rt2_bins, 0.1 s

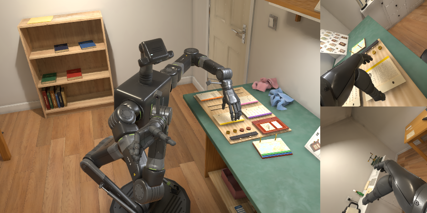R 380 -479 391, 78 -62 4, -62 -78 0, 96, tips 15 -12 123, 21 106 124, 4 106 125, -13 107 122, -28 104 102. L 378 316 50, 1 -1 -100, -69 72 -2, 96, tips 15 16 120, 21 -110 121, 4 -111 123, -13 -112 119, -28 -107 100. Base. Camera 758 -1066 955, -44 74 -51, 88 48 -6

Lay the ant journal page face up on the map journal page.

0 128 128 128 128 128 128 0 128 128 128 128 128 128 128 128 128 128 128 128 128 128 128 128 128 128 128 128 128 0 128 128 128 128 128 128 128 128 128 128 128 128 128 128 128 128 128 128
